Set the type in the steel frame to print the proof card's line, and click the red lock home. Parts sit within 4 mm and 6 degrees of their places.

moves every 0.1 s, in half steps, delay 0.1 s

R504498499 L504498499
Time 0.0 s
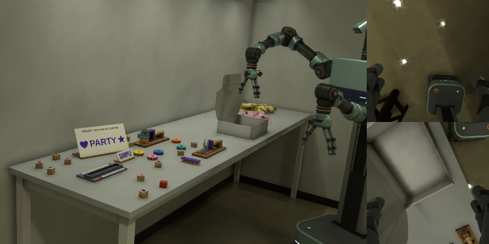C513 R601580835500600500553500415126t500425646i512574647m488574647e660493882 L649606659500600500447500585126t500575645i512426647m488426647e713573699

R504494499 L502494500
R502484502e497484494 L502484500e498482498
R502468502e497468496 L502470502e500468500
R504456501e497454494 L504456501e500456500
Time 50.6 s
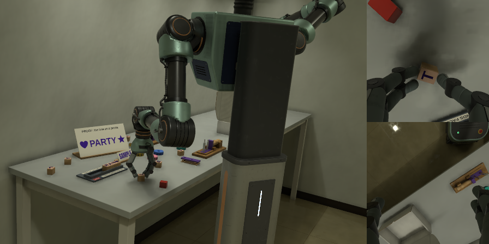C513 R607545744500600500410500457126t500425646i512574647m488574647e647458681 L466637622500600500412500452026t500522645i512479646m488479646e497574549

Lm500504500
Lt500498500i500502500m500501500
Lt500493498i500506499m500503499
Lt500494500i500505500m500502500
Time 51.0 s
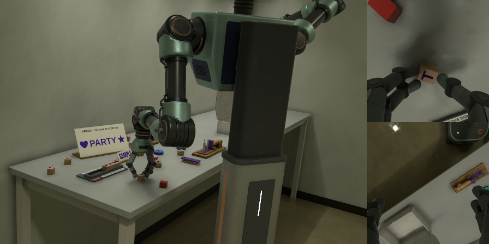C513 R607545744500600500410500457126t500425646i512574647m488574647e647458681 L466637622500600500412500452022t500521645i512480647m488483646e497574549

Lt500499500i500501500m500501500
L500498498t500497499i500504499m500502499
L500486498t500493497i500507497m500505498
L498468498500496500500t500491496i500508497m500506498
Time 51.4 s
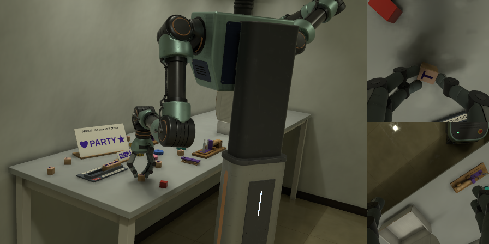C513 R607545744500600500410500457126t500425646i512574647m488574647e647458681 L466636622500600500412500452019t500519645i512480647m488486645e497574549

L490442500500480498500i500508497
L480426502497458496500t500492497i500510497m500504499
L464444503497434496500t500493498
L450470505495418497500
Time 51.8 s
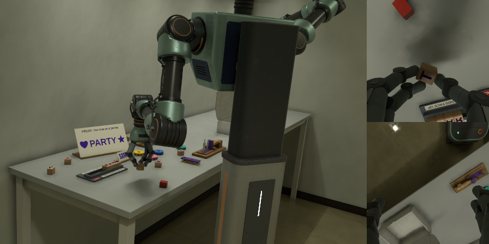C513 R607545744500600500410500457126t500425646i512574647m488574647e647458681 L462624623501600499429500430015t500517644i512480647m488491644e485573548

L442488505493408495500i500511497
L438496507493404495500
L436498508491400498500
L436498508489400498500
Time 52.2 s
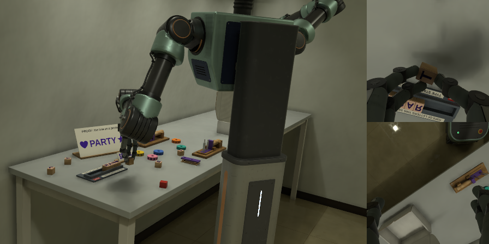C513 R607545743500600500410500457126t500425646i512574647m488574647e647458681 L449622624506600496490496401015t500517644i512480647m488491644e463569549

L438500507489404498500
L438500507490402500500
L438498507488402500500
L438498507486402501500
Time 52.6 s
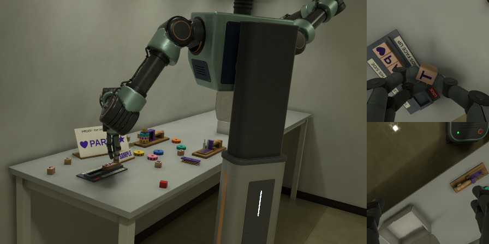C513 R607545743500600500410500457126t500425646i512574647m488574647e647458681 L437622626511599493557488419015t500517644i512480647m488491644e450564553

L444506506484406503500
L454512505487416505500
L470514502491438504500
L484512499494464503500
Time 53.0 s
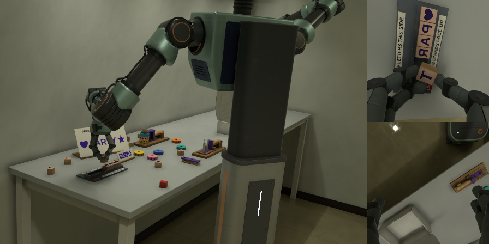C513 R607545744500600500410500457126t500425646i512574647m488574647e647458681 L426625628514599491593483467015t500517644i512480647m488491644e446564558

L494508499498484500500
hold
hold
hold
L506506497503496504500
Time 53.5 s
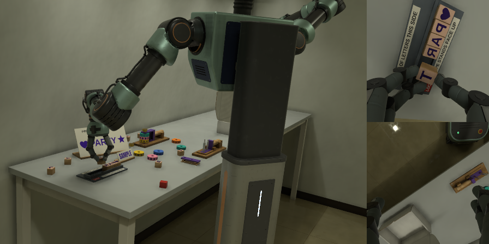C513 R607545743500600500410500457126t500425646i512574647m488574647e647458681 L426626628515598491595483474015t500517644i512480647m488491644e446564559

L508514499505492505500
L507520497i500512496m500501500
L504522497
L502522498
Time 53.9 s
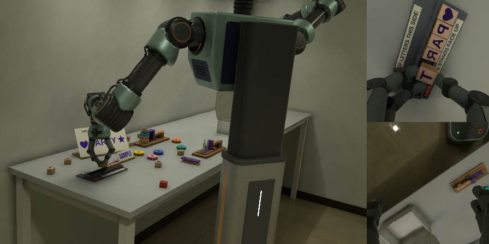C513 R607545743500600500410500457126t500425646i512574647m488574647e647458681 L427630628513599493596486477015t500517644i512480647m488492644e448565558

L498518500
L496510501
L496506501500498502500
L502508500506498511500
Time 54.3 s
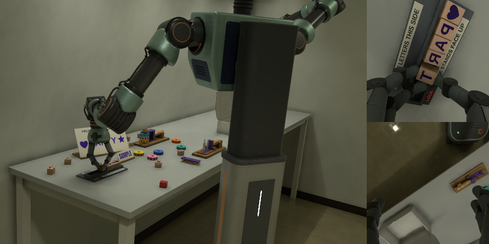C513 R607545744500600500410500457126t500425646i512574647m488574647e647458681 L426633628513599493596486477015t500517645i512480647m488492644e450566559

L510510498514500522500
L512508500515500524500
L512504500512500518500
L506500501508500511500
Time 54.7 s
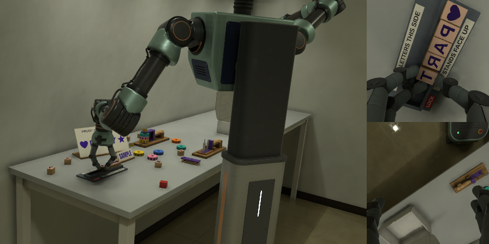C513 R607545743500600500410500457126t500425646i512574647m488574647e647458681 L428635629498600502597502477015t500518645i512480647m488492644e455567553

hold
hold
hold
L502500500t500495499i500509497
L502502500t500498499i500503499
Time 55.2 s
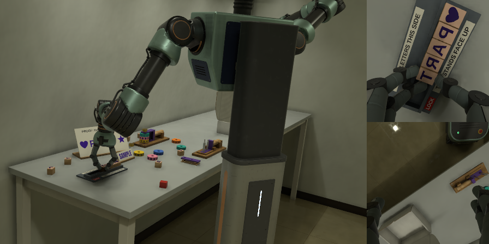C513 R607545743500600500410500457126t500425646i512574647m488574647e647458681 L428635629496600504597504477015t500518645i512480647m488492644e455567552

Lt500501500i500499500m500499500
L500498498t500502500i500498500m500498500
L500494498t500503500i500497500m500496500
L500488498t500504500i500496500m500495500
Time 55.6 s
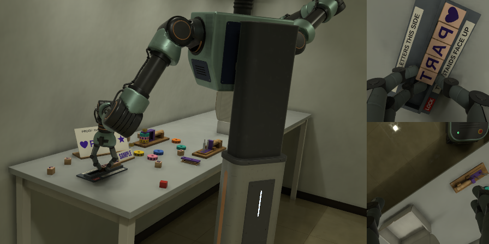C513 R607545743500600500410500457126t500425646i512574647m488574647e647458681 L428635629496600504597504477018t500519645i512478647m488491644e455567552

L502478498t500508500i500493500m500486502
L498466500500498500500i500497500m500486502
L481448508500488498500m500488502
L459434520500478498500
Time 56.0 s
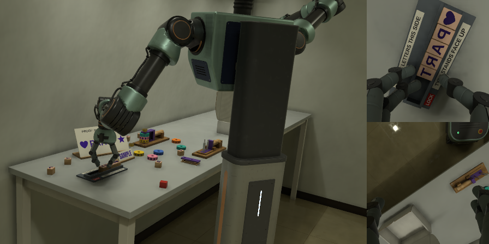C513 R607545743500600500410500457126t500425646i512574647m488574647e647458681 L428630629496600504598504479034t500527645i512473647m488478646e450563551

L429452536499464496500
L404478551499454496500
L385492562497450496500m500499500
L384498563497450496500m500499500
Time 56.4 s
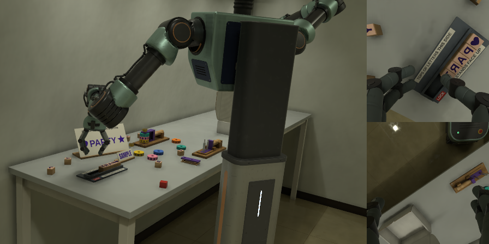C513 R607545743500600500410500457126t500425646i512574647m488574647e647458681 L411621638498600502600502506037t500528645i512473647m488474646e441563566

L395508556498450498500
L409516548498454500500
L442518529500468500500
L470514514500482502500
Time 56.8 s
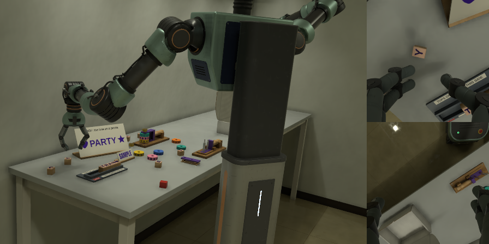C513 R607545744500600500410500457126t500425646i512574647m488574647e647458680 L390624650501600500592499540038t500528645i512473647m488473646e438562587

L490508502
L498502500500498502500
hold
L500498498
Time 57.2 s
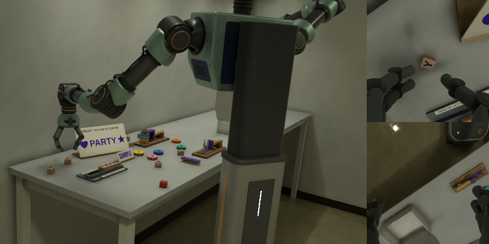C513 R607545743500600500410500457126t500425646i512574647m488574647e647458680 L388625651500600500590500544038t500528645i512473647m488473646e438562589

L500498498
hold
L502502498
L500506498
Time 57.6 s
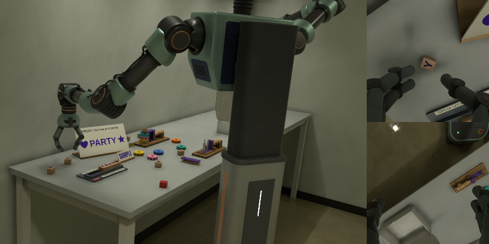C513 R607545744500600500410500457126t500425646i512574647m488574647e647458680 L387625651500600500590500544038t500528645i512473647m488473646e438562589

L500516498
L500530500
L500540500
L500542500
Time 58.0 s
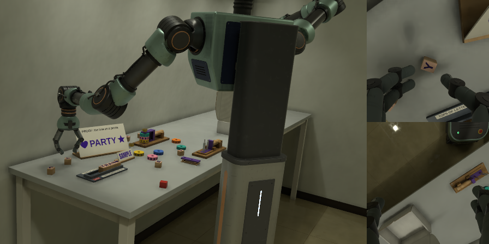C513 R607545743500600500410500457126t500425646i512574647m488574647e647458680 L387630651500600500590500544038t500528645i512473647m488473646e439563592

L500534498t500493501i500509500m500508500
L502522498t500489501i500511500m500511500
L502508498t500497500i500502499m500501500
L502502498t500495498i500505498m500504499
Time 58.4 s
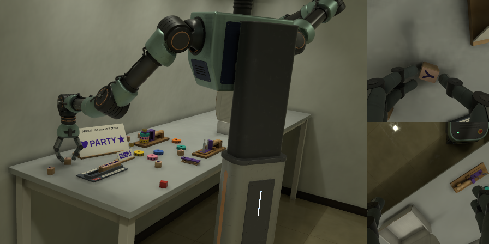C513 R607545744500600500410500457126t500425646i512574647m488574647e647458680 L387637651500600500590500544024t500521646i512480647m488480647e440563593

Lt500493497i500508498m500506498
L500500498t500489497i500510498m500509498
Lt500491497
Li500510497m500504499
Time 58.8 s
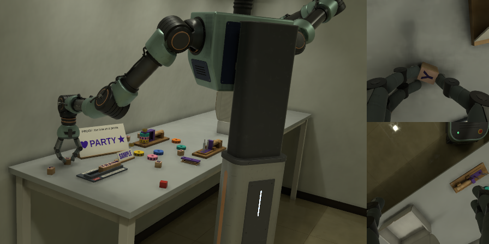C513 R607545743500600500410500457126t500425646i512574647m488574647e647458680 L387637651500600500590500544018t500518644i512481647m488486645e440563594

Li500511497
L502492498m500502500
L502480498t500493498
L508456490500508500500
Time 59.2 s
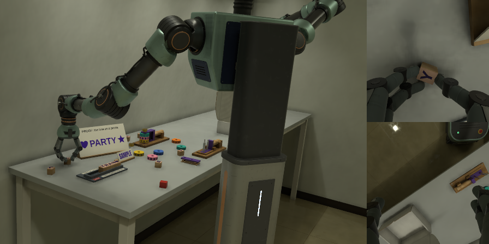C513 R607545744500600500410500457126t500425646i512574647m488574647e647458680 L387636651500600500590500544016t500518644i512480647m488489644e440563593

L525428479499518496500
L550426462497530494500t500492498i500512496
L574450441496542491500
L596478425495550487500
